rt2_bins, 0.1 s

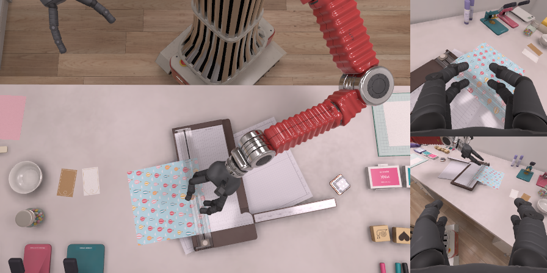R 523 -44 252, 14 83 -54, 99 -15 3, 126, tips 18 -74 147, 18 74 147, -18 74 147, -18 -74 147. L 618 464 104, 81 -6 -58, 6 -98 18, 36, tips 18 26 146, 18 -26 147, -18 -26 146, -18 26 147. Camera 599 467 1035, -13 -12 -98, -71 71 0

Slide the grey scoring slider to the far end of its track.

0 128 128 128 128 128 128 0 128 128 128 128 128 128 128 128 128 128 128 128 141 141 126 131 131 124 181 128 128 128 128 128 128 128 128 128 128 128 128
